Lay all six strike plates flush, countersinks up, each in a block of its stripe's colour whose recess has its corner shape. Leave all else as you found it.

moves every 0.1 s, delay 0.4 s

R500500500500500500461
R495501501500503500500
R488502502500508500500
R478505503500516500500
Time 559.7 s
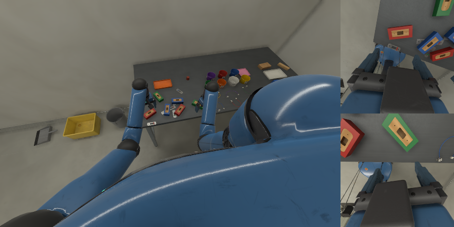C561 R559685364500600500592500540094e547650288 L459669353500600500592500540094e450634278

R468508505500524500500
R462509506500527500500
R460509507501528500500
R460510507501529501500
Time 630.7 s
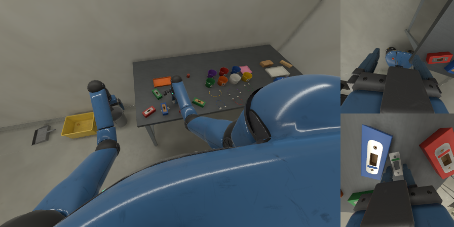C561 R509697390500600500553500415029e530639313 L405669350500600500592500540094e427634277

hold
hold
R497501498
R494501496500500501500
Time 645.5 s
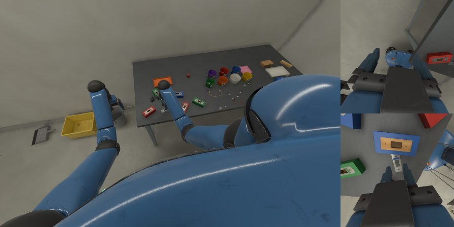C561 R488690369500600500553500416033e526645300 L405669350500600500592500540094e428634277

hold
R500502500
hold
R500502500500500500497
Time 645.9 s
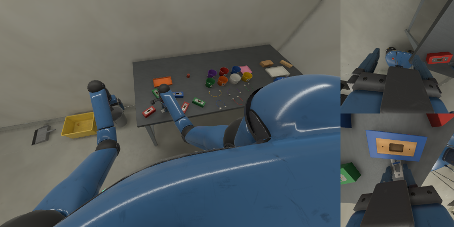C561 R488697369500600500554500416033e526645299 L405669350500600500592500540094e428634277

R500502500500500500496
hold
hold
hold
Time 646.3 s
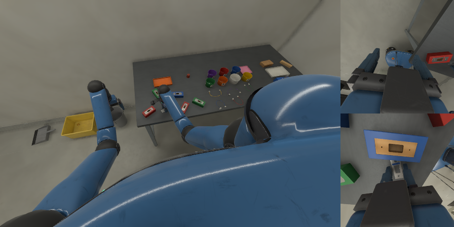C561 R488697370500600500554500416033e526645299 L405669350500600500592500540094e427634277

R500501500500500500497
hold
R500502501500500500497
hold
hold
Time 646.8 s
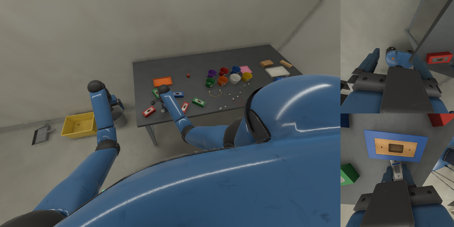C561 R488697369500600500554500416025e526645299 L405669350500600500592500540094e427634277

hold
hold
R497501498
R495501497500500501500
R496500497498500505500
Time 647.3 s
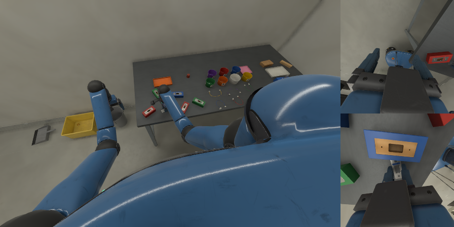C561 R488697370500600500554500416025e526645299 L405669350500600500592500540094e427634277

R497499498495500508500
R499493499
R500485500
R500477500501500499500
R501473501502499497500
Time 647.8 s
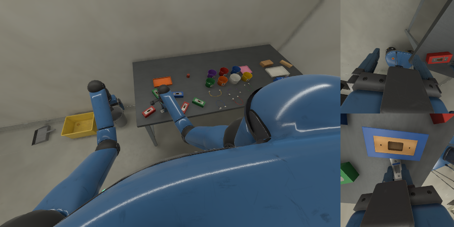C561 R487697369495600498554501416025e526645299 L404669350500600500592500540094e427634277

R503480502502494497500
R505490502501488498500
R509496504500481499500
R511499506500474499500
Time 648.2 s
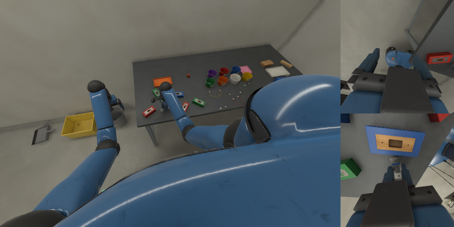C561 R487690368494600497554500416025e526644300 L405669350500600500592500540094e428634277

R512500506501471499500
R513500506501471500500
R513500505501471500500
R512499505501471499500
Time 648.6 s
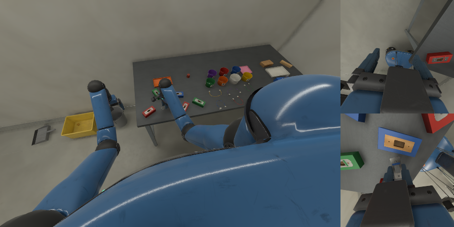C561 R490685370497600497572500430025e526644302 L405669350500600500592500540094e428634277

R512499506501471499500
R512500506501471500500
R512501506501472500500
R511501505501474500500
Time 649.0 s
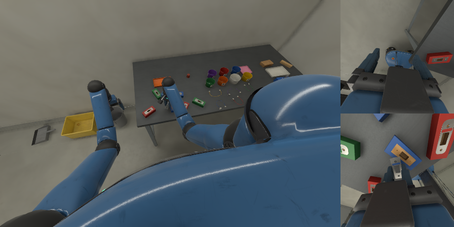C561 R496686373499600498595500469025e528644302 L405669350500600500592500540094e427634277

R507503504501481500500
R505506502501489500500
R502504500501495500500
R500501500
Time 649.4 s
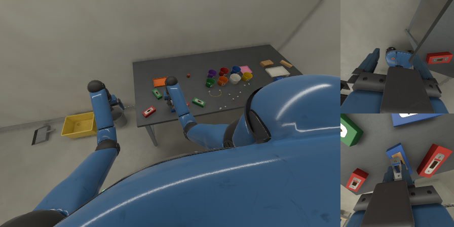C561 R501686375500600499599500513025e529644303 L405669350500600500592500540094e428634277

hold
hold
R501503499
R501505499
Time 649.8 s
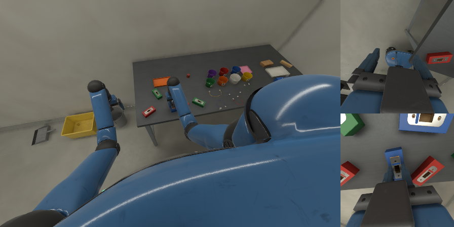C561 R503688376500600500596500528025e530644302 L405669350500600500592500540094e428634277

R501505500
R500503500500500500505
hold
hold
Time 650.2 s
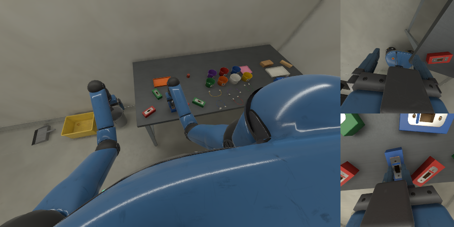C561 R503689376500600500596500527025e530644302 L405669350500600500592500540094e428634277

hold
hold
hold
hold
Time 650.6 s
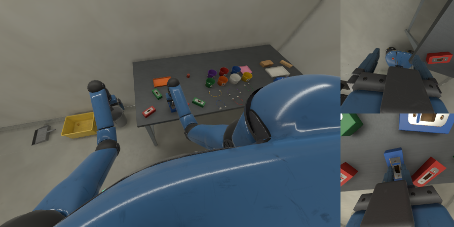C561 R503690376500600500596500527027e530644302 L405669350500600500592500540094e428634277

hold
R499500500
R497500500
R496499499
R497499500
R498498507
R499496516500499500479
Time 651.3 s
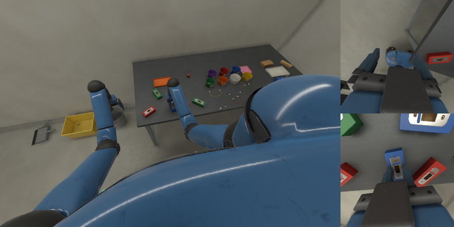C561 R502690376500600500596500527030e530644302 L405669350500600500592500540094e427634277

R496497527
R492500532
R493502522
R497502507
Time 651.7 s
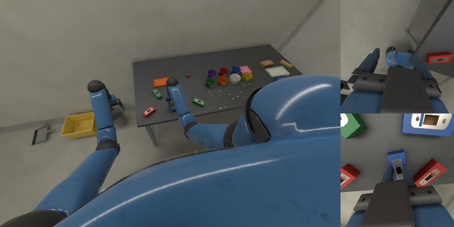C561 R501689380500600500596500528030e529643306 L405669350500600500592500540094e428634277

R500501498
R501500496
R501500496
R501500497
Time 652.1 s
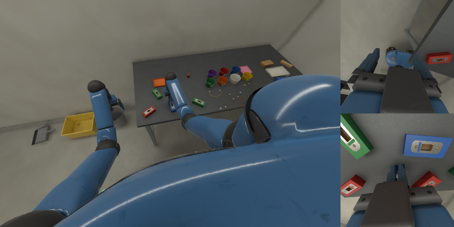C561 R499690388500600500596500528007e526637313 L405669349500600500592500540094e428634276

R502499496
R502499495
R501499496
hold
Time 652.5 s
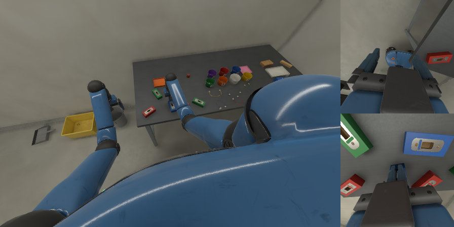C561 R499690387500600500596500528007e526638312 L405669350500600500592500540094e427634277

hold
hold
R501496499500500500540
R502491498500500500540
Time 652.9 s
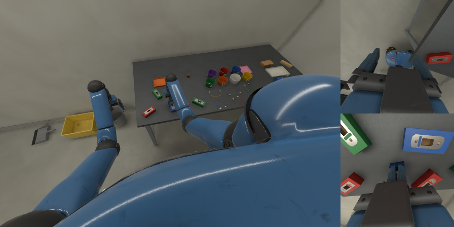C561 R500689386500600500596500528007e527639311 L405669350500600500592500540094e427634277

R503489495501500500540
R506486492503500501540
R510479488507500502540
R513473483509500503540
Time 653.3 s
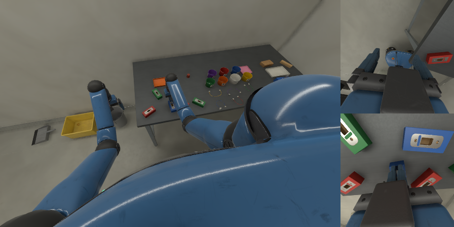C561 R500688385500600500596500528007e527640311 L405669350500600500592500540094e428634277

R513471482509500503540
R512473484508500503540
R509481489506500502534
R506489494504500501500
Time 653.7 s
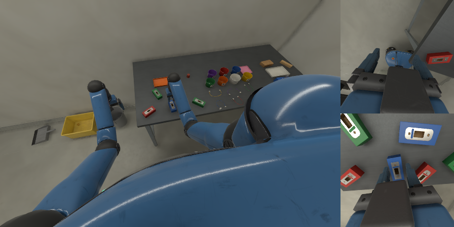C561 R504679380497599510596500528047e531644302 L405669350500600500592500540094e428634277

R503495497
hold
hold
hold
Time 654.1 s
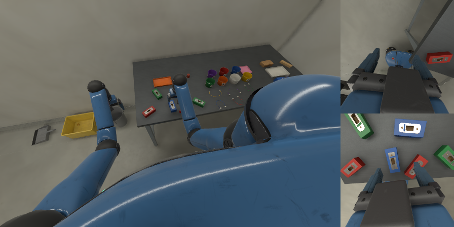C561 R508670375493598520596501528094e534647295 L405669350500600500592500540094e427634277

hold
hold
hold
hold
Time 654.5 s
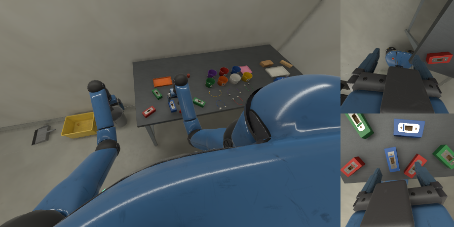C561 R508669375494598520596501528094e534648295 L405669350500600500592500540094e428634277

hold
hold
hold
hold
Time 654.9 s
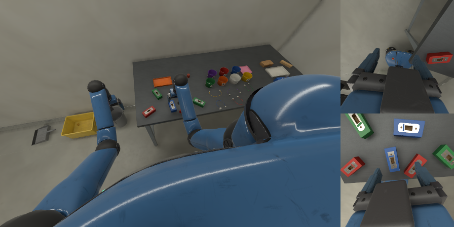C561 R508669375494598520596501528094e534648295 L405669350500600500592500540094e428634277

hold
hold
hold
hold
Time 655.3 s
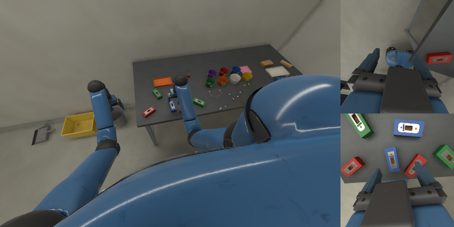C561 R508669375494598520596501528094e534648295 L405669350500600500592500540094e428634277

done
